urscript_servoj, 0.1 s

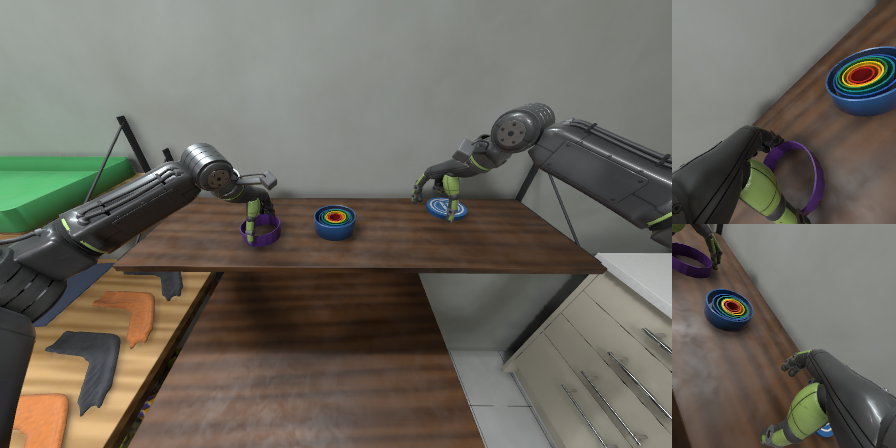R joints 105 49 -85 85 93 -71 9, 576 -232 1167, -1 0 -100, 88 47 0, 83, tips 15 -2 124, 24 96 125, 6 96 125, -10 40 66, -22 39 59. L joints 89 43 -72 91 67 -77 38, 593 196 1102, -1 0 -100, -99 16 1, 96, tips 15 14 122, 21 -103 125, 4 -104 125, -12 -105 121, -28 -102 104. Torso joints 458. Base. Head 0 35. Camera 113 0 1444, 82 0 -58, 0 -100 0
servoj([1.8379, 0.8621, -1.4898, 1.4777, 1.6292, -1.2306, 0.1550]) # right
rq_move(34) # right
set_thumb([0.015, -0.002, 0.124]) # right
set_index([0.024, 0.096, 0.125]) # right
set_middle([0.006, 0.096, 0.125]) # right
set_ring([-0.010, 0.040, 0.066]) # right
set_little([-0.022, 0.039, 0.059]) # right
servoj([1.5450, 0.7473, -1.2626, 1.5828, 1.1647, -1.3514, 0.6585]) # left
rq_move(0) # left
set_thumb([0.015, 0.014, 0.122]) # left
set_index([0.021, -0.103, 0.125]) # left
set_middle([0.004, -0.104, 0.125]) # left
set_ring([-0.012, -0.105, 0.121]) # left
set_little([-0.028, -0.102, 0.104]) # left
set_torso([0.458])
set_base([0.000, 0.000, 0.0000])
set_head([0.0013, 0.6111])

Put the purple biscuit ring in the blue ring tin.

rq_move(36) # right
set_thumb([0.015, -0.002, 0.125]) # right
set_middle([0.006, 0.097, 0.125]) # right
set_little([-0.021, 0.039, 0.059]) # right
rq_move(6) # left
set_thumb([0.015, 0.010, 0.124]) # left
set_index([0.021, -0.098, 0.126]) # left
set_middle([0.004, -0.098, 0.126]) # left
set_ring([-0.013, -0.101, 0.122]) # left
set_little([-0.028, -0.098, 0.105]) # left
set_base([0.000, 0.000, 0.0002])
set_head([0.0013, 0.6131])
